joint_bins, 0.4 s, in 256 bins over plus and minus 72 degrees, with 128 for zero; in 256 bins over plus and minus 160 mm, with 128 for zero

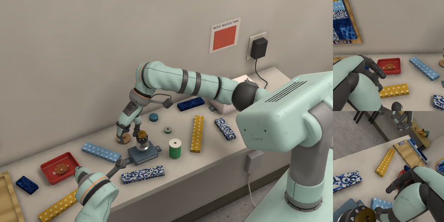R joints 76 34 -42 74 115 -91 -5, 577 -35 101, -1 0 -100, 19 98 0, 17, tips 13 22 103, 12 67 105, 6 36 62. L joints 44 49 -18 127 77 -100 111, 507 144 132, 12 -56 -82, -98 -22 0, 31, tips 13 -10 91, 13 -69 91, 5 -36 62. Torso joints 224. Camera -55 514 974, 49 -55 -68, -75 -66 0

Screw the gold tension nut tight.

125 133 129 136 129 128 130 79 127 123 128 128 128 128 128 128 128 128 128 128 128 128 128 128 98 128 128 128 128 128 128 128 128 128 128
